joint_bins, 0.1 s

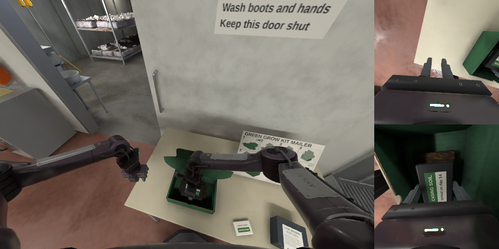R joints 60 16 -105 82 -62 -25 78, 378 -29 50, 0 0 -100, 97 -24 0, 79. L joints 61 56 -88 103 -71 -21 133, 403 248 141, 0 0 -100, 0 -100 0, 24. Torso joints 905. Base. Head 0 45. Camera 138 2 819, 71 0 -71, 0 -100 0

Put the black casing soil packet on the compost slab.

128 128 128 127 129 128 127 219 128 128 128 128 128 128 128 56 128 128 128 128 128 128
